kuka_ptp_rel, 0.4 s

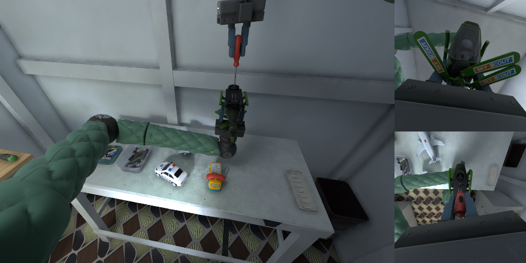R joints 116 29 -87 103 114 -104 -119, 672 -18 568, 0 -7 -100, 27 -96 7, 22. L joints 73 26 -100 106 -111 -102 96, 651 -29 398, 0 1 100, -1 100 -1, 57. Torso joints 669. Base. Head 9 39. Camera 150 14 688, 76 13 -64, 16 -99 0

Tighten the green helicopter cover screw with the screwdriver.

R: PTP_REL {A1 -0.08, A2 -0.04, A3 0.18, A4 0.16, A5 -0.15, A6 -0.05, A7 -18.86}
R: GRIP(0.0)
L: GRIP(47.2)
